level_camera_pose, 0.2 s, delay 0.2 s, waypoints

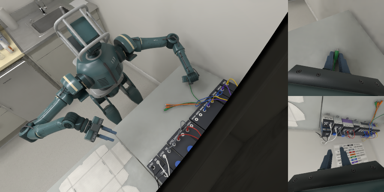R -292 718 256, 79 58 -22, 27 -1 96, 25. L 163 1023 793, -2 81 59, 100 0 4, 17. Base. Camera 1039, -16 82 54, 98 19 0
R427679314579558478527499596025 L541756448498581559600500504017 B500500500

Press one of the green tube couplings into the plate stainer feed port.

L541756448499581559600500503000
